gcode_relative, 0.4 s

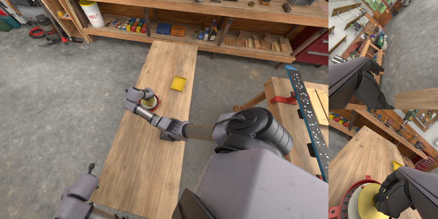R 541 -340 96, 1 1 -100, -3 -100 -1, 20, tips 14 29 124, 22 65 125, 5 64 125, -12 42 56, -28 39 51. L 451 295 159, -10 21 -97, -69 -72 -9, 96, tips 15 12 123, 26 -105 124, 5 -106 125, -16 -106 122, -40 -102 103. Base. Camera 193 -50 831, 23 -34 -91, -83 -55 0

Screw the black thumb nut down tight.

T1 G91 G1 X0.0 Y-0.6 Z1.0 A-0.6 B-0.1 C-20.7 S19.1
T1 M100 (thumb) -2.6 -22.4 7.3
T1 M100 (index) 0.9 9.7 3.2
T1 M100 (middle) 0.0 9.3 4.2
T1 M100 (ring) -0.1 -0.8 0.0
